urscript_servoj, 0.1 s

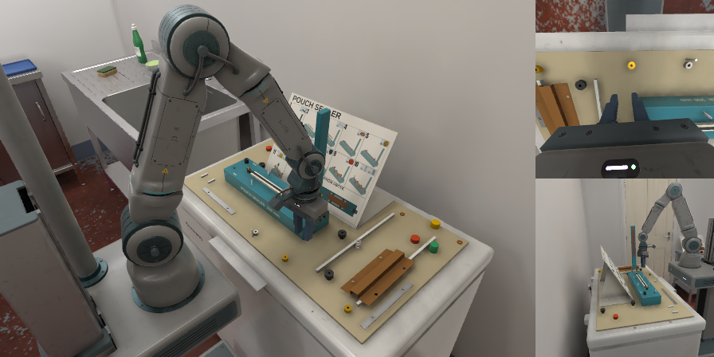R joints 19 18 4 134 0 30 -20, 397 -87 91, -1 2 -100, -8 100 2, 24. Torso joints 552. Base. Camera -73 -601 764, 48 66 -58, 78 -62 -6
servoj([0.3235, 0.3055, 0.0634, 2.3341, 0.0006, 0.5184, -0.3476])
rq_move(199)
set_torso([0.552])
set_base([0.000, 0.000, 0.0000])

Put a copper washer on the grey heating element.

servoj([0.3319, 0.3061, 0.0730, 2.3350, -0.0045, 0.5175, -0.3417])
set_base([0.000, 0.000, -0.0002])
